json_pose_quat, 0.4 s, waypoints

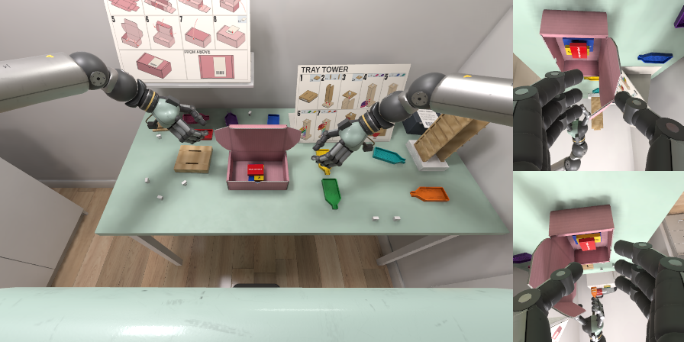R 550 -198 973, -4 66 -75, -100 -1 5, 35, tips 0 -27 145, 23 25 146, 0 26 147, -23 26 147. L 617 178 1013, 7 -70 -71, 100 2 8, 35, tips 0 27 145, 23 -25 146, 0 -26 147, -23 -25 147. Base. Head 0 56. Camera 125 -1 1505, 56 0 -83, 0 -100 0
{"right": {"position": [0.550, -0.198, 0.973], "rotation": [0.233, -0.657, 0.665, 0.268], "gripper": 0.035, "thumb": [0.000, -0.027, 0.145], "index": [0.023, 0.025, 0.146], "middle": [0.000, 0.026, 0.147], "ring": [-0.023, 0.026, 0.147]}, "left": {"position": [0.617, 0.178, 1.013], "rotation": [0.296, 0.660, 0.649, -0.236], "gripper": 0.035, "thumb": [0.000, 0.027, 0.145], "index": [0.023, -0.025, 0.146], "middle": [0.000, -0.026, 0.147], "ring": [-0.023, -0.025, 0.147]}, "base": [0.000, 0.000, 0.000], "head": [0.002, 0.977]}

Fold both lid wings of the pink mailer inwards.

{"right": {"position": [0.660, -0.191, 1.006], "rotation": [0.244, -0.641, 0.661, 0.304], "index": [0.023, 0.025, 0.147], "middle": [0.000, 0.026, 0.146]}, "left": {"position": [0.656, 0.186, 1.005], "rotation": [0.247, 0.638, 0.664, -0.302], "ring": [-0.023, -0.025, 0.146]}}
